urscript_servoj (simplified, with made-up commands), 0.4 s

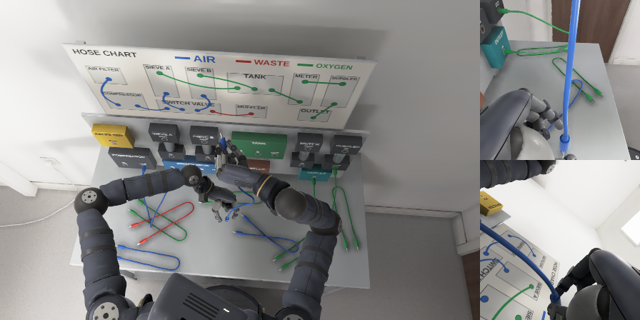R joints 74 20 -20 123 64 -75 -65, 484 -26 648, 94 35 -3, -35 94 0, 1, tips 15 36 124, 16 59 126, 7 45 63, -10 43 56, -22 42 51. L joints 86 29 -103 94 125 -50 -9, 424 -20 199, -56 -10 -82, -34 93 13, 21, tips 15 -21 124, 15 -72 125, 6 -44 74, -10 -40 66, -22 -39 60. Torso joints 813. Base. Camera 83 -102 1442, 42 4 -91, 8 -100 -1
right: servoj([1.2882, 0.3452, -0.3474, 2.1500, 1.1234, -1.3064, -1.1328])
right: rq_move(253)
right: set_thumb([0.015, 0.036, 0.124])
right: set_index([0.016, 0.059, 0.126])
right: set_middle([0.007, 0.045, 0.063])
right: set_ring([-0.010, 0.043, 0.056])
right: set_little([-0.022, 0.042, 0.051])
left: servoj([1.5080, 0.5030, -1.7895, 1.6346, 2.1856, -0.8727, -0.1639])
left: rq_move(198)
left: set_thumb([0.015, -0.021, 0.124])
left: set_index([0.015, -0.072, 0.125])
left: set_middle([0.006, -0.044, 0.074])
left: set_ring([-0.010, -0.040, 0.066])
left: set_little([-0.022, -0.039, 0.060])
set_torso([0.813])
set_base([0.000, 0.000, 0.0000])

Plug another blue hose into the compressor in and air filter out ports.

right: rq_move(255)
right: set_thumb([0.016, 0.051, 0.118])
right: set_index([0.018, 0.043, 0.120])
right: set_ring([-0.011, 0.044, 0.055])
right: set_little([-0.021, 0.042, 0.051])
left: servoj([1.5072, 0.5030, -1.7894, 1.6340, 2.1846, -0.8719, -0.1645])
left: rq_move(214)
left: set_thumb([0.015, -0.026, 0.124])
left: set_index([0.014, -0.067, 0.125])
left: set_little([-0.021, -0.039, 0.060])
set_base([0.000, 0.000, 0.0003])
